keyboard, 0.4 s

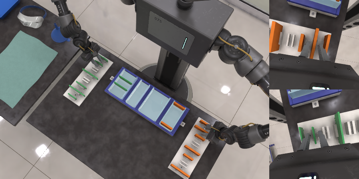R -203 1418 658, 36 90 -25, -56 0 -83, 30. L 396 1420 248, -36 90 24, 56 0 83, 30. Base. Camera 1454, 1 95 32, 100 -1 0

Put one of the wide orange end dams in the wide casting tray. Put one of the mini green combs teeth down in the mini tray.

R> x30 L> x30
